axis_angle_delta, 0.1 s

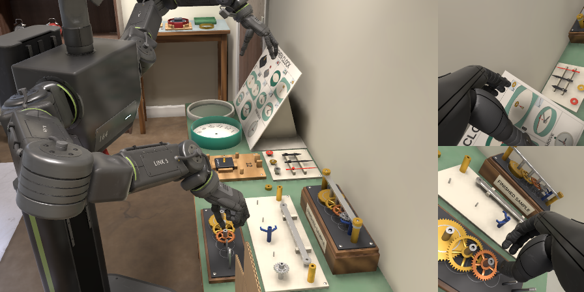R 454 -108 86, 0 0 -100, 91 42 0, 16, tips 13 25 104, 20 54 105, 5 55 105, -9 34 53, -18 34 47. L 379 424 313, 0 0 -100, -100 0 0, 81, tips 13 10 103, 18 -89 104, 3 -90 105, -11 -90 102, -24 -88 86. Base. Camera 674 -824 694, -28 83 -48, 95 32 0

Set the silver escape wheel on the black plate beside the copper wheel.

right position: 5.0 -1.9 0.3; gripper: 1.8; thumb: 0.0 -0.1 0.0; index: 0.0 0.0 0.0; middle: 0.0 0.0 0.0; ring: 0.0 0.0 0.2; little: 0.0 0.0 0.0
left position: 0.0 0.0 0.0; rotation: 0.87 -0.50 -0.02 0.1
base: 0.0 0.0 0.0
